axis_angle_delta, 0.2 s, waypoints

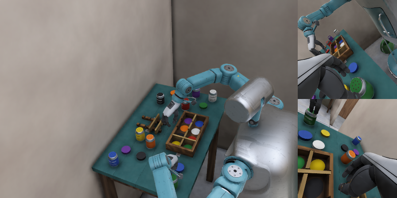R 548 -16 944, -3 -4 -100, 47 88 -5, 16, tips 15 31 124, 21 62 126, 4 63 126. L 372 266 947, 0 0 -100, -26 97 0, 56, tips 15 -11 124, 21 -83 126, 4 -83 125. Base. Camera -55 914 2004, 49 -61 -62, -82 -57 -8

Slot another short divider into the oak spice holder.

right position: 2.4 -0.3 -0.4; rotation: 0.04 -0.09 -1.00 10.0; thumb: 0.0 -0.1 0.0; index: 0.0 0.0 -0.1; middle: 0.0 0.0 0.0
left position: 0.0 0.0 0.0; gripper: 5.7; thumb: 0.0 0.0 0.0; middle: 0.0 0.0 0.0
base: 0.0 0.0 0.0
